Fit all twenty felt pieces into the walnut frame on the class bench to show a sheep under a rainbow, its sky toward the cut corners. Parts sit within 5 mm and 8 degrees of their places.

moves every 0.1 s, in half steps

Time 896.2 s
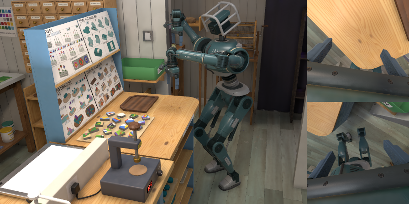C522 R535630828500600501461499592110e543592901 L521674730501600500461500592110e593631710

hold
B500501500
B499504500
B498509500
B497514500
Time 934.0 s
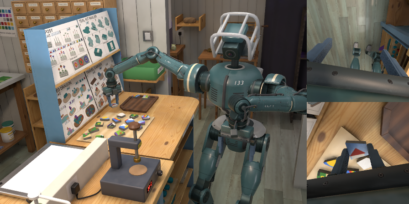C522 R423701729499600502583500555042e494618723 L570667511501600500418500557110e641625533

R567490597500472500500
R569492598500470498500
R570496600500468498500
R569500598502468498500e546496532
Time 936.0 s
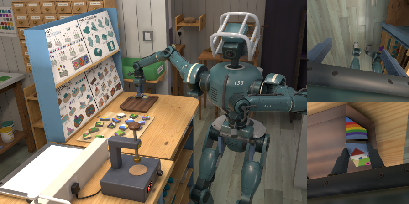C522 R465708787500600501535499594042e520625744 L570667511501600500418500557110e641625533

R500520500
R500516502
R502512504
R502508504
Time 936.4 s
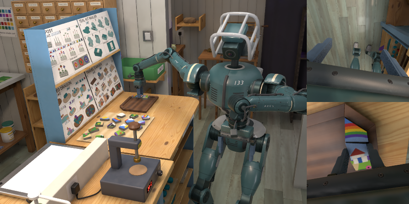C522 R466711787501600501535499594042e520628744 L570667511501600500418500557110e641625533

R500506502500498500513
hold
hold
hold
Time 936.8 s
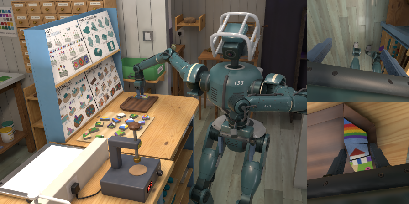C522 R466712787501600501535499594055e520628744 L570667511501600500418500557110e641625533

hold
hold
R500486500e500488496
R500472498e502480496
R497460488500492500500e508468494
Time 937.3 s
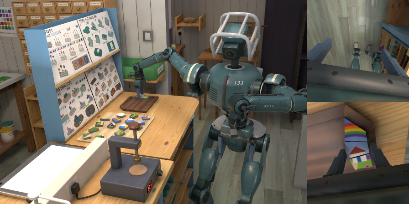C522 R466709787500600501534499594055e520626744 L570667511501600500418500557110e641625533

R493456474500482500500
R481466451500464500500
R474480427500446500500
R467488408500432500500
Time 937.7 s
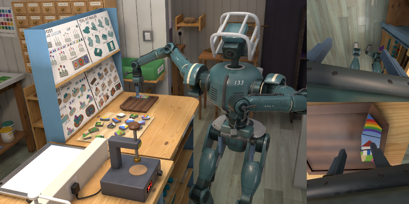C522 R462702777500600502509498600055e522618742 L570667511501600500418500557110e641624533

R463490400500426502500
R462492396500422500500e489480487
R462494398500424500500
R462496394498424500500
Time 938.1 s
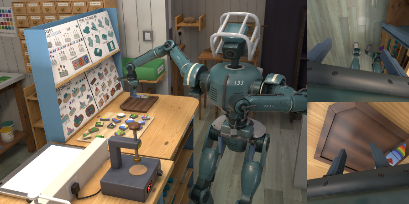C522 R453700755499600502453498588055e520614739 L570667511501600500418500557110e641625533

R462496396498424500500
R462500398500424500500
R462502396500422500500
R462504394500422500500
